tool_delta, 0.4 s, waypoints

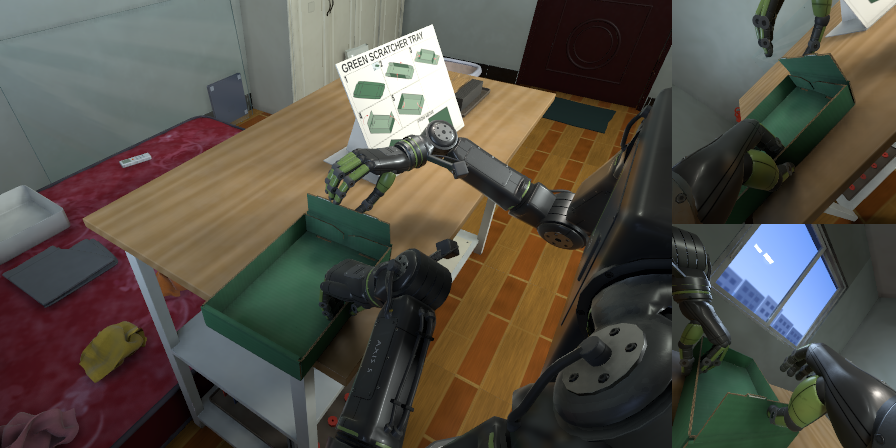R 25 482 657, -60 71 -38, -61 -71 -35, 54, tips 15 13 124, 21 82 125, 4 82 125, -13 82 121, -27 84 109. L 24 578 493, -10 99 11, 67 15 -72, 0, tips 17 -40 123, 21 -53 126, 4 -49 124, -12 -46 121, -28 -49 109. Base. Camera 1384, 0 63 78, 100 0 0

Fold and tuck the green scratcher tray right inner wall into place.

R486478483500502498489t501505500i500496500m500497500r500492500l500493500 L500502505499500500500t502465480i497527486m500507497r500502499l500500500 B500500500
